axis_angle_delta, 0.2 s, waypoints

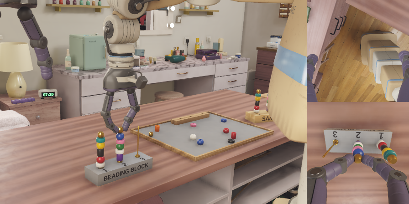R 467 -93 124, 0 0 -100, 48 88 0, 10, tips 0 -14 146, 0 13 146. L 454 282 307, 0 0 -100, 0 -100 0, 126, tips 0 75 146, 0 -74 147. Base. Camera 95 687 410, 34 -91 -25, -93 -36 4

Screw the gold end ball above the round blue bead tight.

right position: -0.1 0.0 0.0; rotation: 0.00 0.00 -1.00 26.0; gripper: 0.0; thumb: 0.0 0.5 -0.2; index: 0.0 -0.7 -0.2
left position: 0.0 0.0 0.0; rotation: 0.63 -0.73 0.28 0.1
base: 0.0 -0.1 0.0
